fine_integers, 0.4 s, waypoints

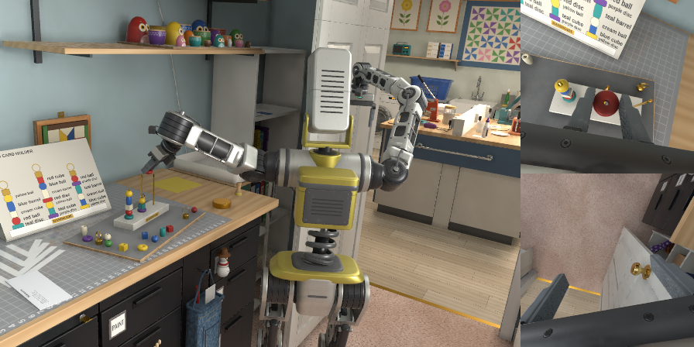R 471 -172 394, 0 0 -100, 0 100 0, 110. L 244 610 210, 22 63 -74, 94 -34 0, 33. Base. Camera -1425 215 719, 96 -1 -29, 1 -100 7
47083,-17218,39417,4,31407,0,11000,24396,60993,20997,-21267,-14992,-8116,3261,0,0,0

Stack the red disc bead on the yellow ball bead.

47081,-17241,39390,11,31411,7,11000,25046,62752,20823,-21241,-15001,-8162,2,0,3,4
